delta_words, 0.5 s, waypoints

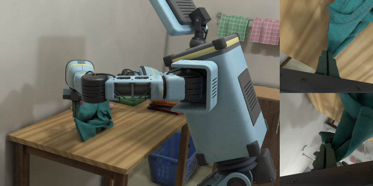R -163 500 1814, -62 25 -74, 66 69 -31, 2. L -241 550 1590, 0 100 0, 100 0 -7, 2. Base. Camera 1461, 2 26 97, 100 -8 0

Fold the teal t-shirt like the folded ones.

R away 1 close 1 L away 1 tipaway 0 close 1 B502510500
